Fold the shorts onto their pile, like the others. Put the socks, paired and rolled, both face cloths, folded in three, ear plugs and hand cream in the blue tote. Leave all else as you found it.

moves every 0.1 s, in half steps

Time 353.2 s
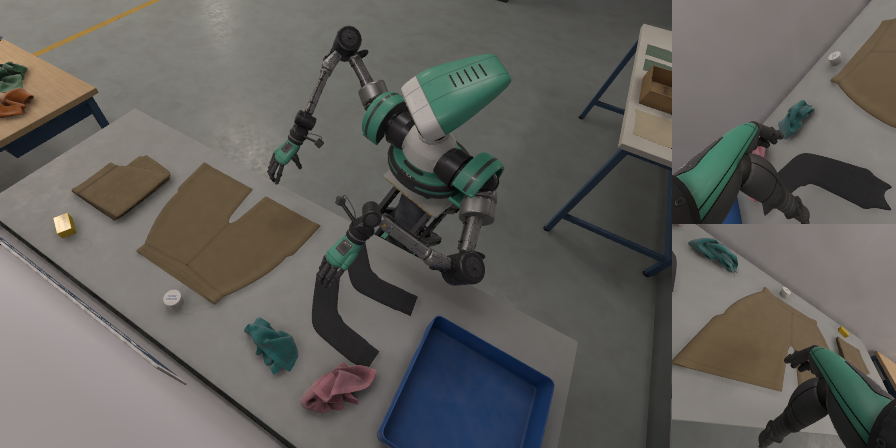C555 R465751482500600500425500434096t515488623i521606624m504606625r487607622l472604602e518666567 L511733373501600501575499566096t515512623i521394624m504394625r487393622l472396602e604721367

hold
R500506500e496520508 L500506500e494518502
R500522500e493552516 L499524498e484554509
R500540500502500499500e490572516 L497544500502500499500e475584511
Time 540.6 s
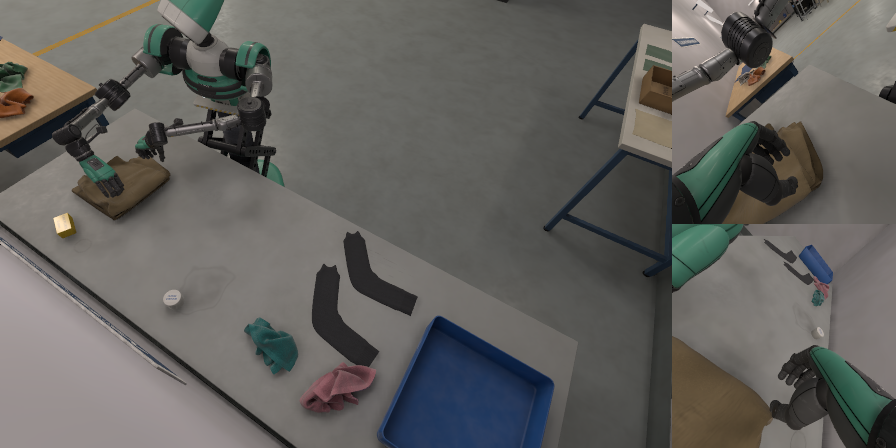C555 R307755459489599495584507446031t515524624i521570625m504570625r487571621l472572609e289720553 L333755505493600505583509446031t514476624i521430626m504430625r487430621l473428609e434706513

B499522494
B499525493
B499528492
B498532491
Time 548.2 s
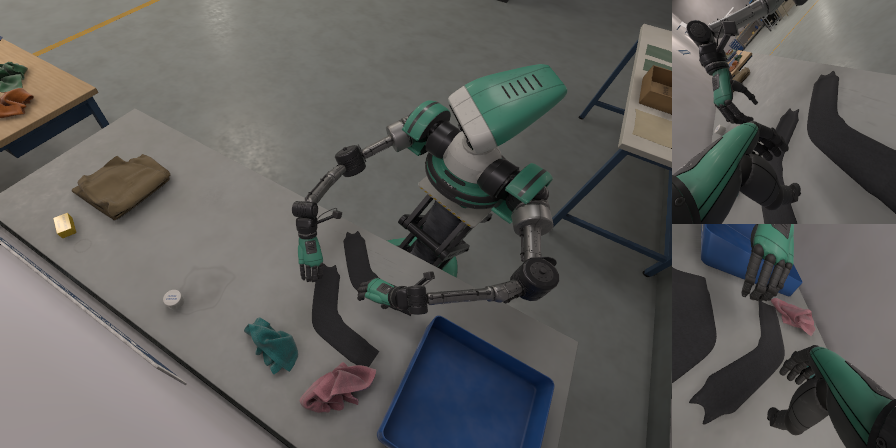C555 R495763385494600501523503403050t515514624i521579625m504579625r487580621l472582610e525729480 L544760357495600499574503432050t515486624i521421626m504421625r487420621l473418609e645707353

R523530502499514496500 L473530447496484501500t500502500i500498500m500498500r500498500
R524532503499514496500t500498500i500502500m500502500r500502500l500502500 L473536447496484501500t500502500i500498500m500498500r500498500l500498500
R525534505499514496500 L475538448496486501500t500502500i500498500r500498500
R527536504497514497500t500498500i500502500m500502500r500502500l500502500 L476542450496486501500t500502500i500498500m500498500r500498500l500498500
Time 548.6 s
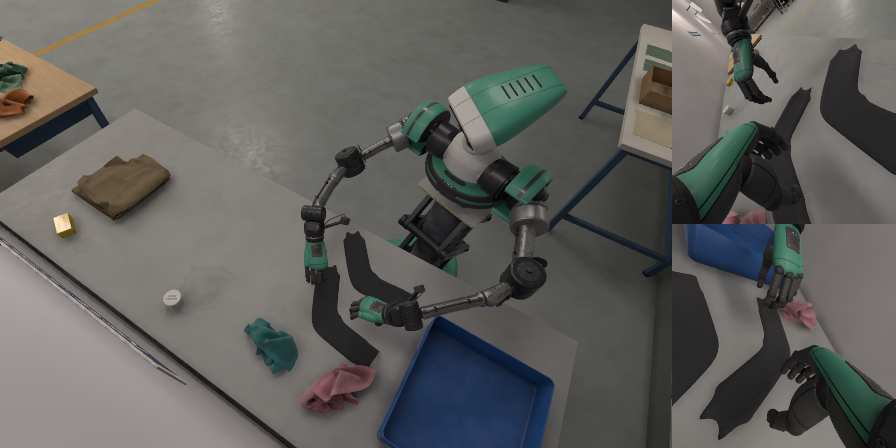C555 R500770386497600501513501401054t514512624i521582625m504582625r487582621l472584610e525735485 L538768345495600496581501441054t515488624i521419626m504418625r487418621l473416609e638710355

R527534504500514497500r500502500 L477540451496486501500t500502500i500498500
R525532505500514497500t501498500i500502500m500502500r500502500l500502500 L477538454496488501500t500502500i500498500m500498500r500498500l500498500
R524530503500512497500r500502500 L479536460496490501500t500502500i500498500m500498500
R521528503499510496500t500498500i500502500m501502500r500502500l500502500 L482532466496492501500t500502500i500498500m500498500r500498500l500498500
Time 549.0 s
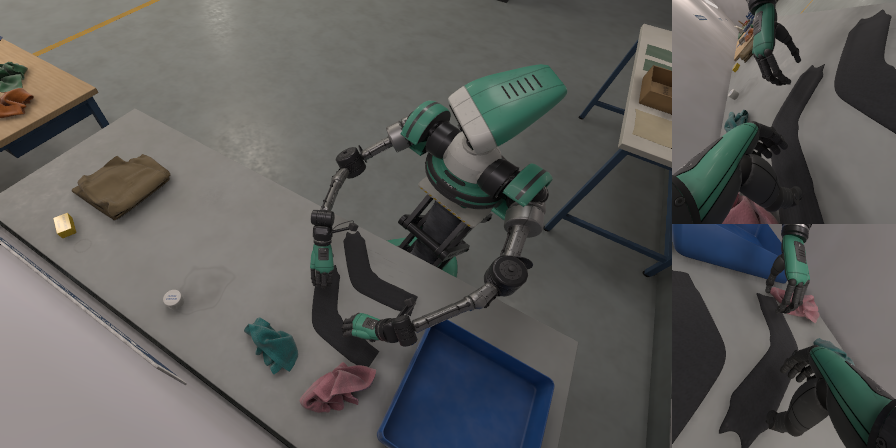C555 R505777386499600501503501400058t515510624i521584625m503584625r487584621l472587609e527740489 L534776336495600493586501449059t515490624i521416626m504416625r487416621l473413609e629715359

R515520503499508498500t500498500 L485524473496492501500t500502500m500498500r500498500
R513514502499506498500 L490516482
Rm500501500 L495510491498498501500
R503502500500502500500
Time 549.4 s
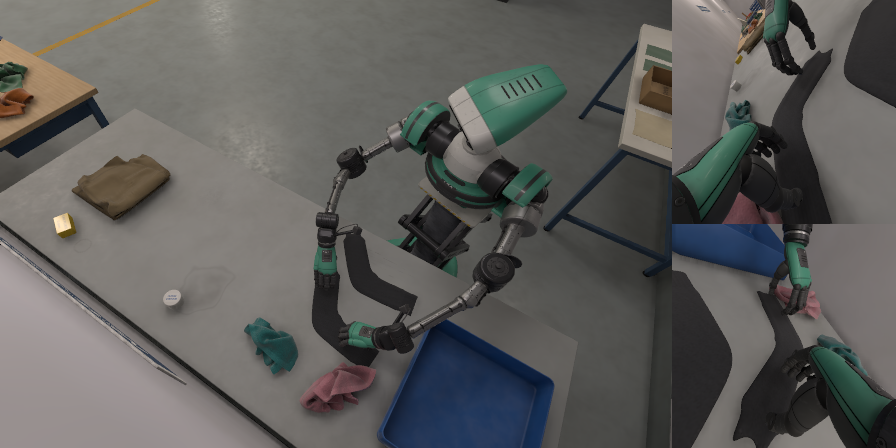C555 R508781387500600500498500400061t515509624i521585625m504585625r487585621l472588609e528742491 L531781331495600491588500452062t515492624i521415626m504415625r487414621l473412609e624718363

hold
hold
hold
hold
R500506503 L502506499498498501500
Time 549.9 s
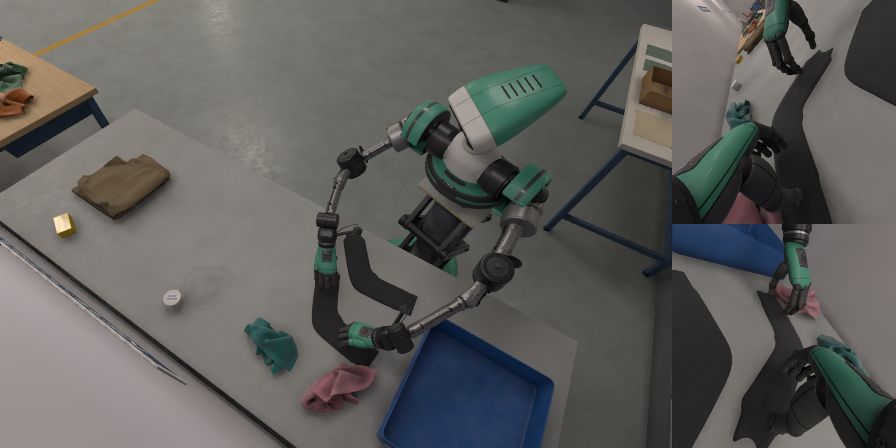C555 R508781387500600500498500400062t515508624i521585625m504586625r487586621l472588609e528742491 L531781331495599491588500452062t515492624i521415626m504414625r487414621l473412609e624718363

R500516503 L503512497
R500524503 L506520498497498500500
R501526502 L504522499496498501500
R501522502 L504520499
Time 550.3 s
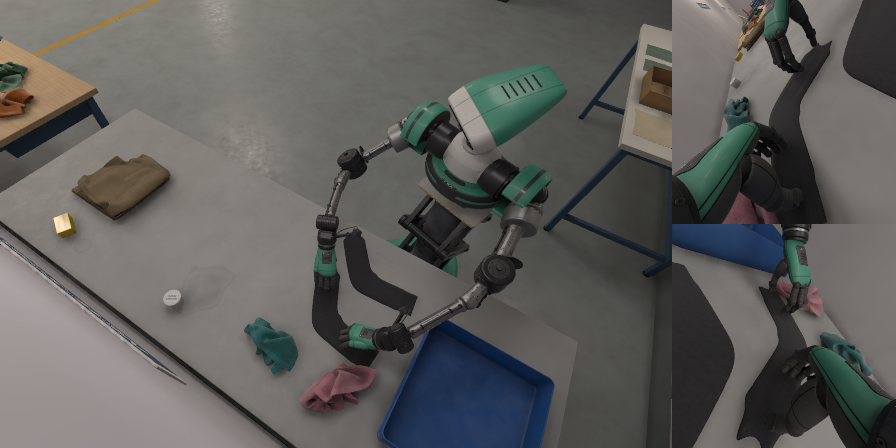C555 R508785387500600500498500400062t515508624i521585625m504586625r487586621l472588609e528744491 L532785331494599489588500453062t515492624i521415626m504414625r487414621l473412609e626719362

R500516500 L504514499498500501500
R500508500 L502506499498500501500
hold
R501500502
hold
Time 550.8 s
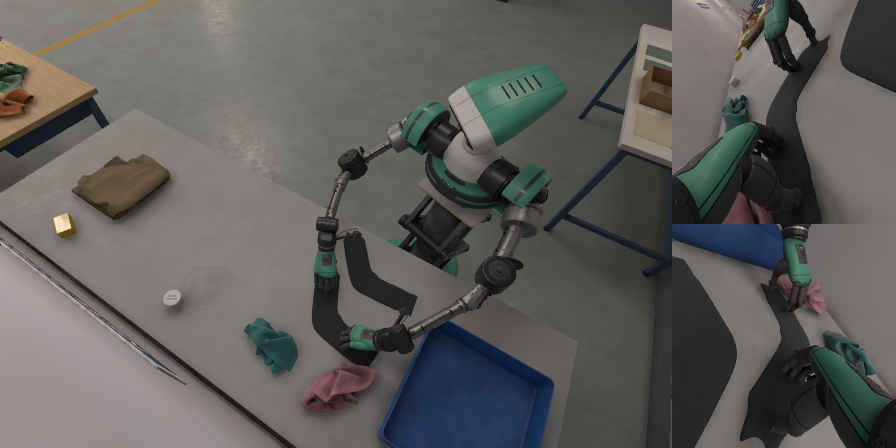C555 R508787387500600500498500400062t515508624i521585625m504586625r487586621l472588609e529745492 L532786330494599488589500453062t515492624i521415626m504414625r487414621l473412609e626720362

hold
R500502500 L500502500
Rt500502500i500498500m500498500r500498500l500499500 L500504500t500498500i500502500m500502500r501502500l500502500
R500502500t500505500i500497500m500499500l500497500 Lt501494500r501506500l500506500
Rt500502500i500498500m500498500l500499500 Lt501488500i500505500m500503500
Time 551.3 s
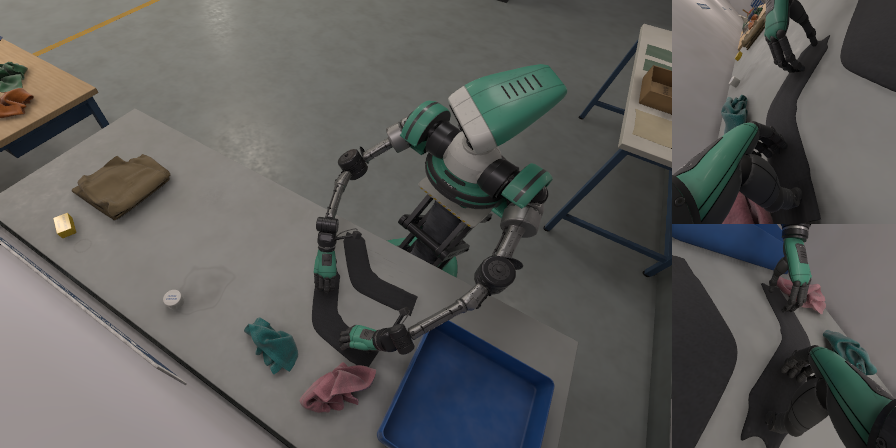C555 R508788387500600500498500400059t515510624i521583625m504584625r487584621l472586610e529745492 L532787330493599488588500453059t515490624i521416626m504416625r488417621l473415610e626721362

Rl500499500 Lt501485499i500508500m500504500r500505500l500504500
Rt500501500i500498500m500498500r500497500l500499500 Lt500488498i500508499m500505499r500504500l500503500
R500500497t500503500m499500500l500497500 L500502500t500493499i500507499m500506499r500505500l500505500
Rt500508500i500496500m500499500r500496500l500496500 L498502501i500505500r500505500l500505500
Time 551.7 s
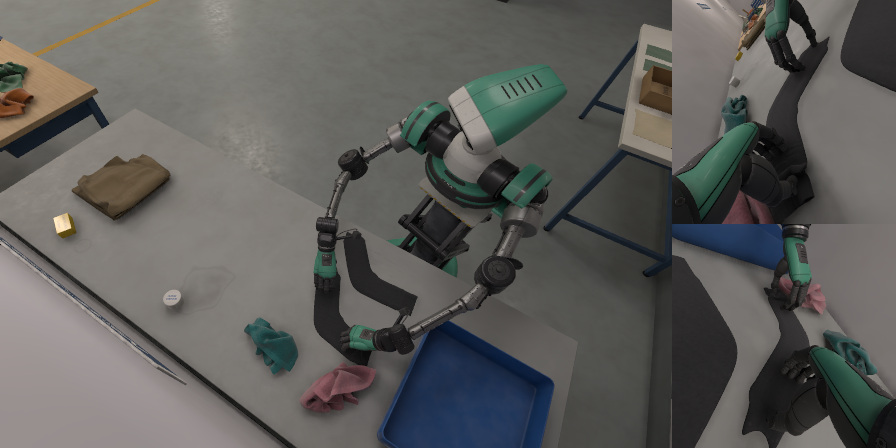C555 R508788387500600500498500400055t515512624i521581625m504583625r487582621l472584610e529745491 L532787330493599488589500453038t516475623i521423625m504421625r488423621l473421609e626721362

R500498497t500503500m500495500 L497502503t500502500i500502500m500502500r500502500l500503500
R500498494t500503500m500498500r500496500l500496500 L497502503t500505501m500501501l499500500
R500500494i500498500m500499500r500498500l500500499 L497502503t499507501i500499500r500498500l500498500
R500500494t500504500i500495500m500495500r500495500l500497500 L497502503t499503501i500501500m500502500r500501500l500501500
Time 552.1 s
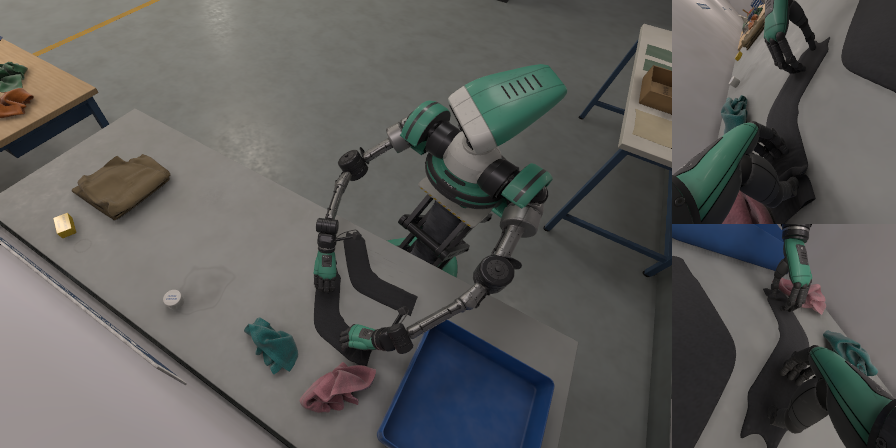C555 R508788386500600500498500400047t515517624i521578625m504580625r487578621l472580609e529745490 L531787331493599488589500453039t515479624i521426625m504424625r488425621l472423609e625721362

R500498494m500495500l500496500 L494502502t500499500i500499501m500501500r500504500l500504500
R499498493t500504500i500496500m500495500r500495500l500495500 L494502502t501492499i500502500m500502499r500505500l500505500
R499500493t500503500i500496500m500495500l500496500 L495502504t501486498i500505500m500503500
R499500493t500503500i500496500r500496500l500496500 L494502505t501487497i500505499m500504499r500502500l500502500
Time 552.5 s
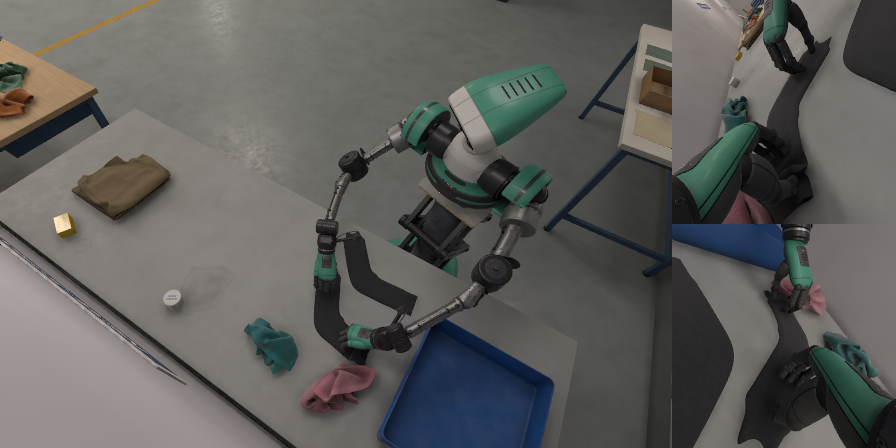C555 R508788385500600500498500400037t515521624i521573625m504574625r487572621l472575609e530744489 L530787331493599488589500454030t516473623i521429625m504426625r488429621l473427609e624721363

R499500493t500503500i500496500m500495500r500497500l500496500 L493502504t500490498i500505500m500504500r500503500l500503500
R500500494t500501500i499500500m500500501r500496500l500495500 L494502502t500494499i500505500m500504500r500504500l500504500
R500500494t500506499i500498500m500499500r500497500 L494500502t500496500m500503500
R501500492t500503500i500496500m500496500r500496500l500496500 L494502505t500496499i500504499m500503499r500504500l500504500
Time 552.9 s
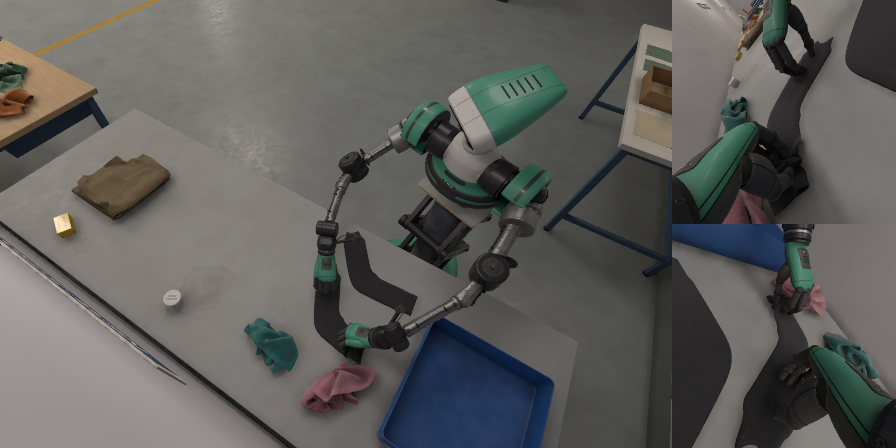C555 R508788384500600500498500400031t515524624i521570625m504571626r487568621l472570609e530744488 L529787332494599488588500453015t516463622i520435624m504431625r488433621l472431609e622721364

R501500492t500503500m500494499r500496500l500497500 L493502504t500496499i500504499m500504499r500504500l500504500
R499498493t500502501i500496500m500495500r500495500l500495500 L494500502t500496499m500503500
R499498496t500503500i500496500m500495500 L494500502
R500498494t499504500i500496500m500496500r500496500l500495500 L495500504t500497499i500501500m500502500r500502500l500502500
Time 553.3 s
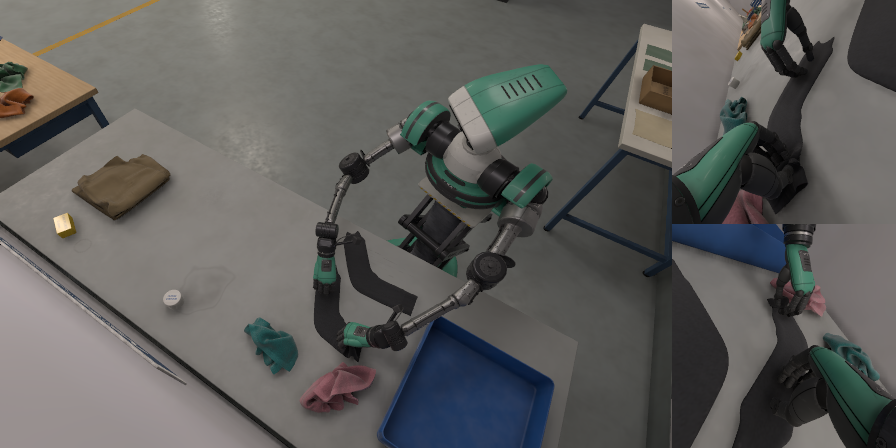C555 R508788382500600500498500400021t516528624i521564625m504565625r487563621l472565609e530744486 L528787333494599488588500453008t516460621i520439623m504435624r488437621l472435609e621721366

R500500494t499505500i500496500m500495500r500497500 L495500504i500502500
R500500494i500496500m500495500r500495500l500496500 L496500501t500497500m500502500
Rt500504500i500496500m500495500l500497500 Ll500501500
R499498498t500505500i500496500r500498500 L498500501t500496499i500502500m500502500r500501500l500501500
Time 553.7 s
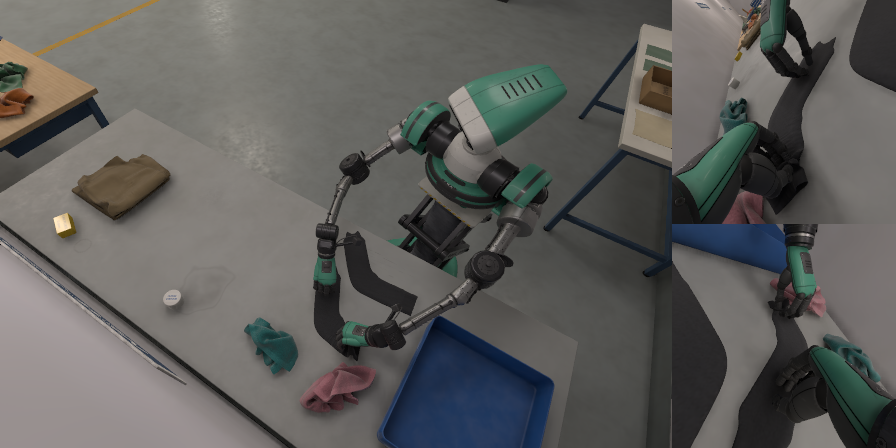C555 R508788381500600500498500400010t515533624i521559625m504558625r487558622l472560609e530744485 L527787333494599488588500453006t516459621i520440624m504437624r488438621l472436609e620721366

Rt501504499i500499500m500499500 Li500503500m500502500r500502500l500502500
Rt500501500i500499500m500498500r500498500l500497500 Lt500496499m500502500l500502500
R502500499t500504500i500496500m500495500r500495500l500494500 Lt501496499r500502500l500502500
Rr500495500 L498502501t501495499i500504499m500502500
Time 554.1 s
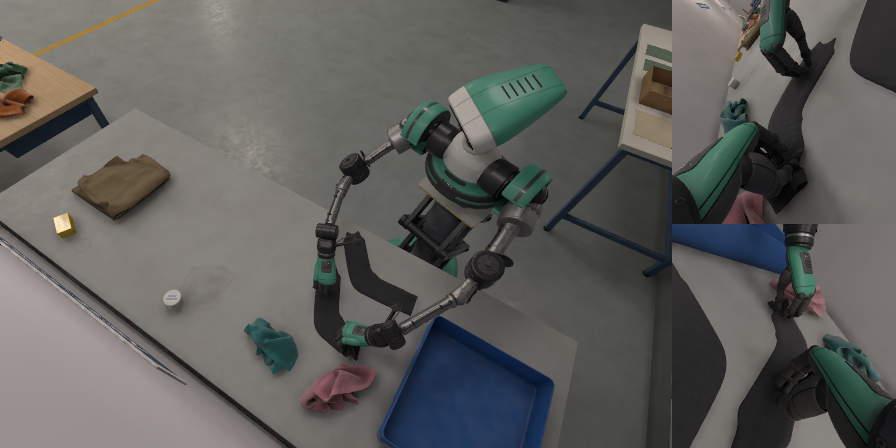C555 R508788381500600500498500400004t515537624i521557625m504555625r487555622l472557609e530744485 L527787333494599488588500453004t516459622i520441624m504438624r488440621l473439609e620721366

Rt500504500i500495500m500495500r500496500 Lr500502500l500502500
Rt500504500i500496500 Lt501494498i500504499
Rt500504499i500498499m500499499l500499500 L500502500i500504499m500502499
Rt501510497i499494498m500497499 Lr500501500
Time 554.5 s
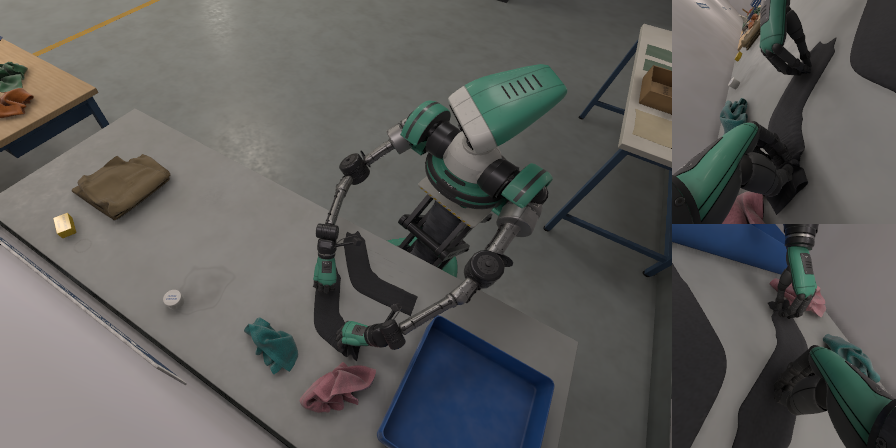C555 R508788381500600500498500400000t515541624i521552625m504551625r487551622l472553609e530744485 L526787333494599488589500453003t516458622i521441624m504440624r488442621l473441609e619721367

Rt501515494i499492497m500496498
Rt501506498i500496499m500498500
Rt501502499i500497499m500499500
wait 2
R498494501i500498499m500500499l500501500
R500490503497500500500t500501500i500500499m500502500r500502500l500502500
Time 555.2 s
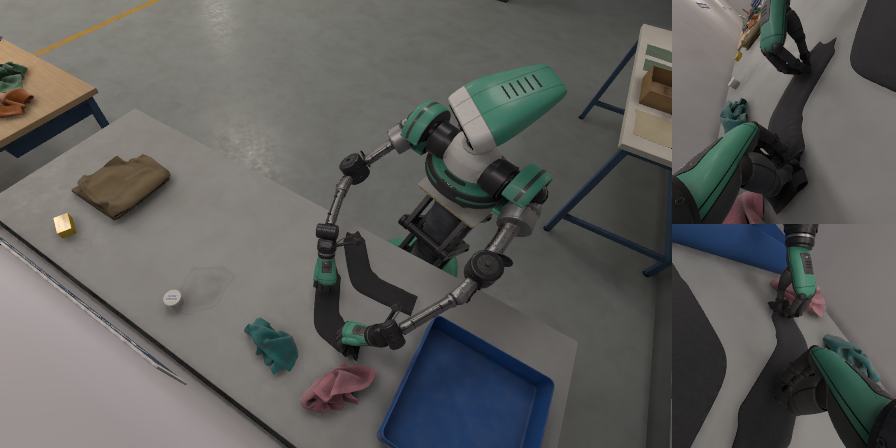C555 R508788381500600500498500400000t515542624i521552626m504549625r487551622l472553609e530743485 L526787333494599488589500453003t516458622i521441624m504440624r488443621l473441609e619721367

R501486502t500494501i500507501m500508501r500507500l500506500
R503490503t500496501i500503500m500505501r500504500l500504500 Ll500501500
R503492503t500492500i500507500m500509500r500508500l499508500
R501498504t500498500i500501500m500502500r500502500l500502500
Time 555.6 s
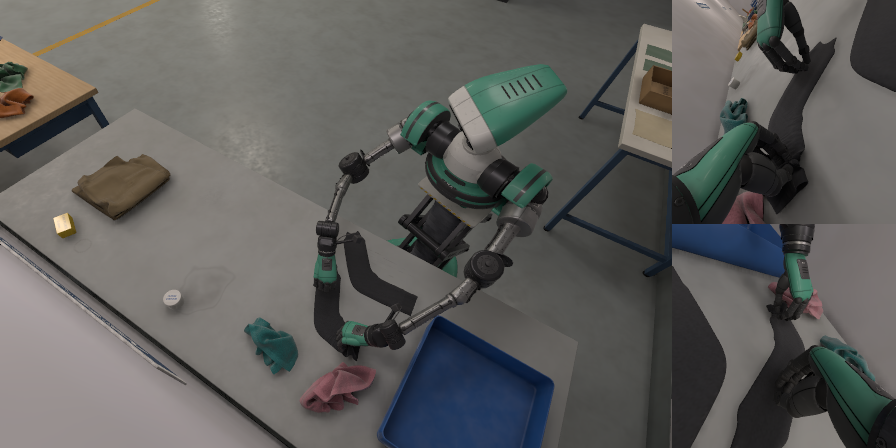C555 R508785381500600499498499400005t515537625i521557625m504557626r487557622l472559609e530743486 L526787333494599488589500453003t516458622i521441624m504440624r488443621l473441609e619721367

R501500504t500494500i500506500m500506500r500506500l500506500
R500500506t500498500i500502500m500502500r500502500l500502500
R500500506t500493500i500507500m500507500r500507500l500507500
R500500506t500498500i500501500m500501500r500501500l500502500
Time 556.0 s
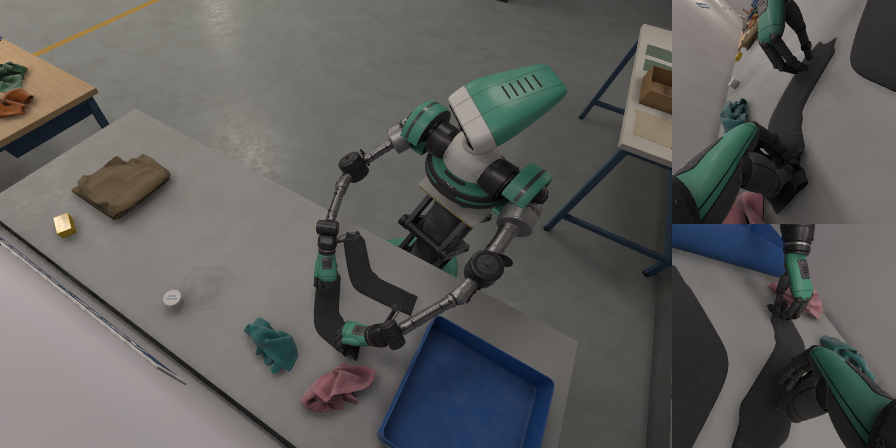C555 R509785382500600499498499400015t515532624i521562626m504562625r487563622l472564609e530744487 L526787333494599488589500453003t516458622i521441624m504440624r488443621l473442609e619721367

R500500506t500494500i500506500m500506500r500506500l500506500
R501500507t500498500i500501500m500501500r500501500l500501500
R501500507t500493500i500507500m500507500r500507500l500507500
R500500506t500498500i500501500m500501500r500501500l500501500
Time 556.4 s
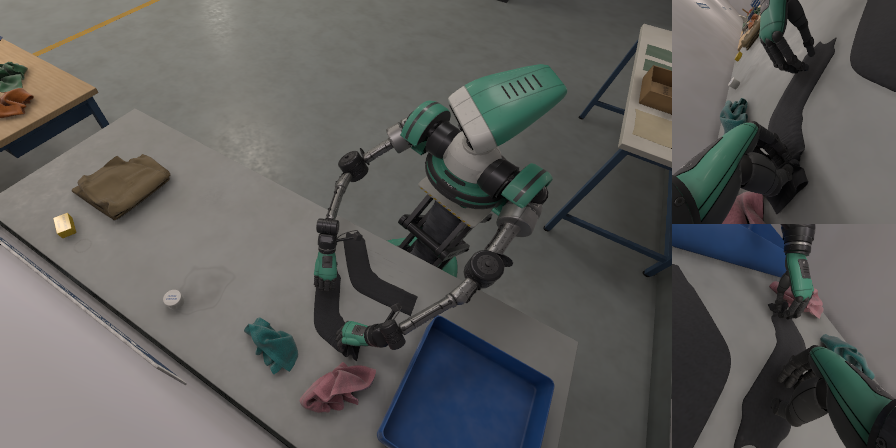C555 R509785384500600499498499400025t515527624i521567626m504567626r487567622l472569610e529744489 L526787333494599488589500453003t516458622i521441624m504440624r488443621l473442609e619721367

R500500506t500494500i500506500m500506500r500506500l500506500
R498500507t500499500i500501500m500501500r500501500l500501500
R498500507t500494500i500506500m500507500r500506500l500507500
Rt501499500i500501500m500501500r500501500l500501500
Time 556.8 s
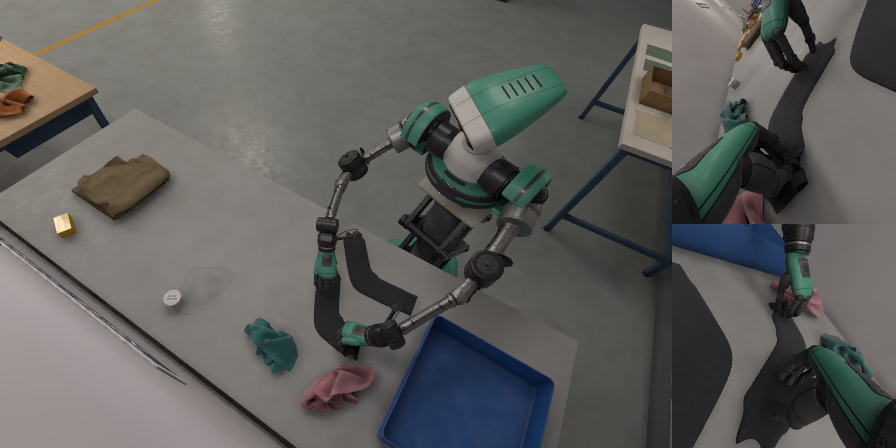C555 R508786385500600499498499400034t514523625i521571626m504571626r487572622l472574610e529744490 L526787333494599488589500453003t516458622i521441624m504440624r488443621l473442609e619721367

R500500503t501494500i500506500m500506500r500506500l500506500
R500500503t500498500i500501500m500501500r500501500l500501500
Rt500493500i500506500m500506500r500506500l500506500
Rt500489500i500510500m500510500r500510500l500510500
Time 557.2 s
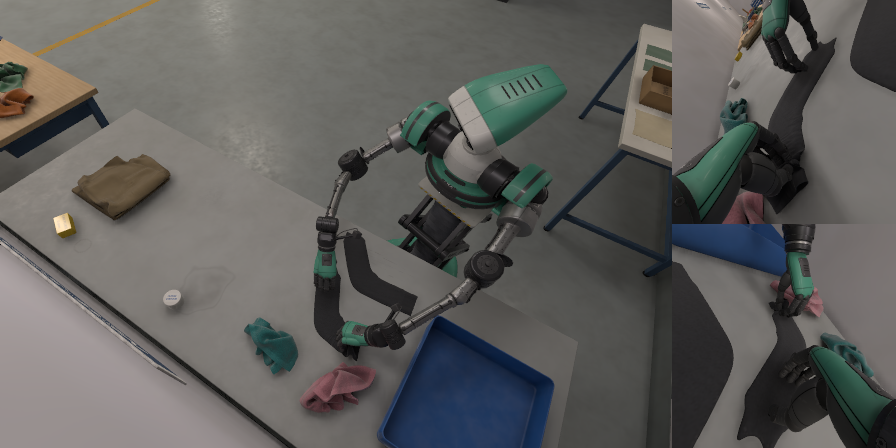C555 R508786386500600499498499400043t515518625i521576626m504576626r487576622l472579610e529744491 L526787333494599488589500453003t516458622i521441624m504440624r488443621l473442609e619721367

R500498500
Rt500494500
hold
R500500500
R500504500
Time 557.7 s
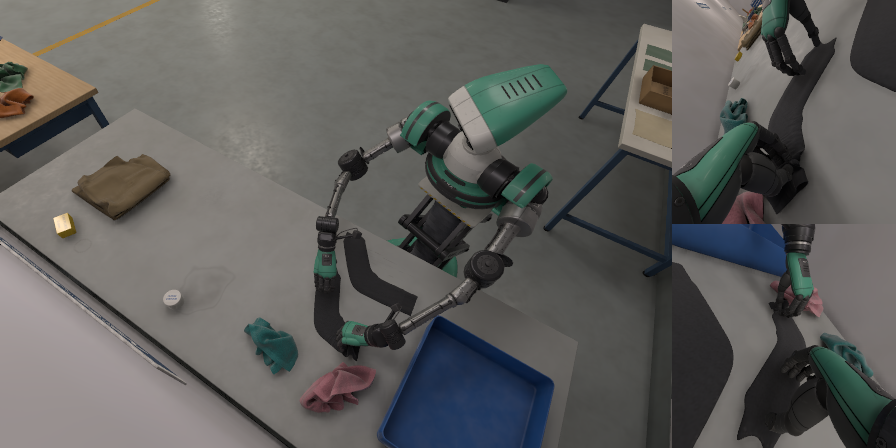C555 R508785386500600499498499400062t515508625i521585626m504585626r487586622l472588610e529744491 L526787333494599488589500453003t516458622i521441624m504440624r488443621l473442609e619721367

R500506500
R500510500
R500512500
R500512500
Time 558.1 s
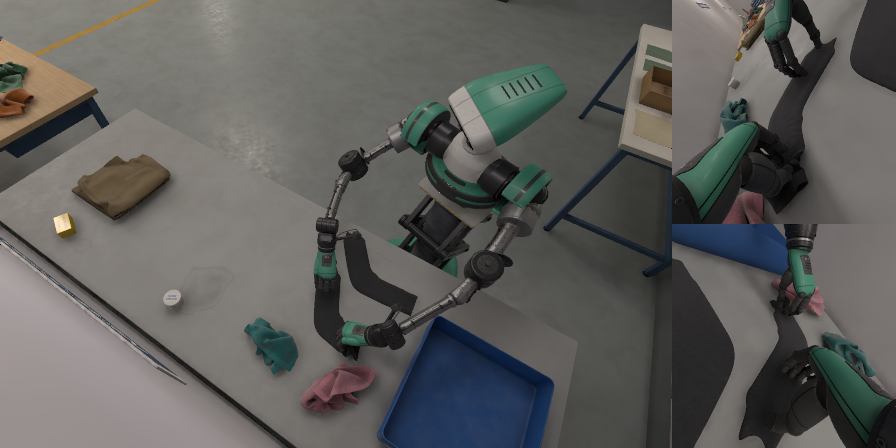C555 R508787386500600499498499400062t515508625i521585626m504585626r487586622l472588610e529745491 L526787333494599488589500453003t516458622i521441624m504440624r488443621l473442609e619721367

R500510500
R500506500
hold
hold
R500502500
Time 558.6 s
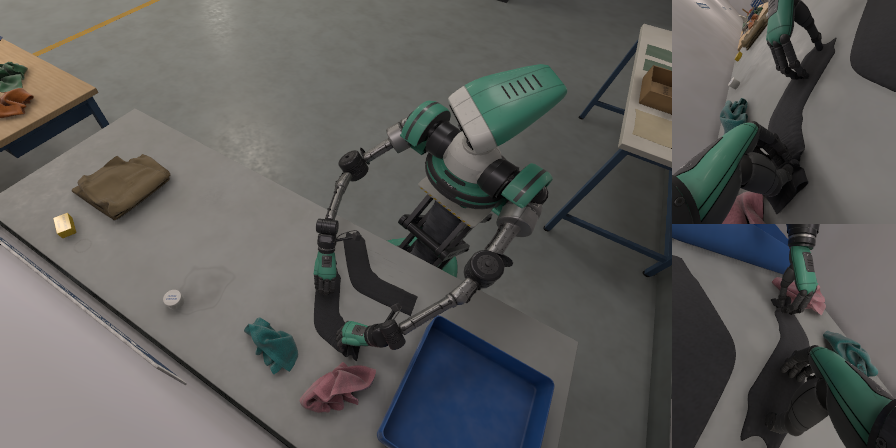C555 R508789386500600499498499400062t515508625i521585626m504585626r487586622l472588610e530745491 L526787333494599488589500453003t516458622i521441624m504440624r488443621l473442609e619721367

R500504500
R500504500
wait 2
R499504498t500503500m500499500r500496500l500497500
R500504497t501508500i499497500m500498500r500494500l500494500
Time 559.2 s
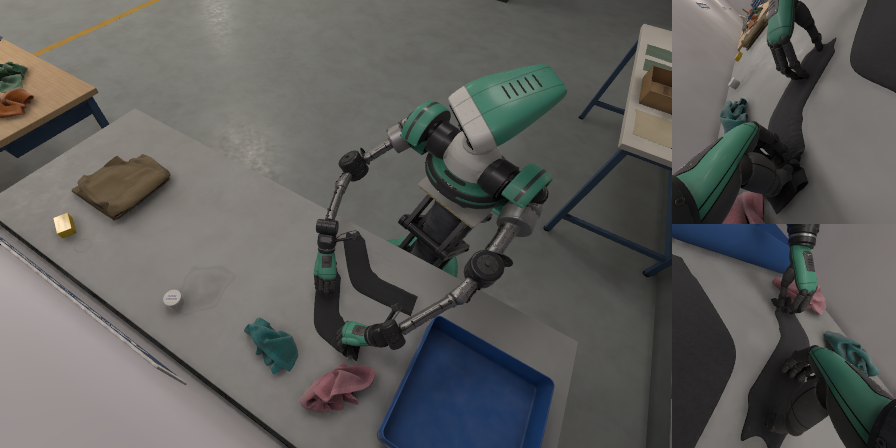C555 R508789386500600499498499400062t515508625i521585626m504585626r487585622l472587610e530745490 L526787333494599488589500453003t516458622i521441624m504440624r488443621l473442609e619721367

R499502496t501514499i499494499m500496499 L500502500
R499502496t501516498i500493499m500496499l500497499
R500504494t501514498i500492499m500494499r500496500l500496499
R499502493t500510499i500492500m500493500r500494500l500494500
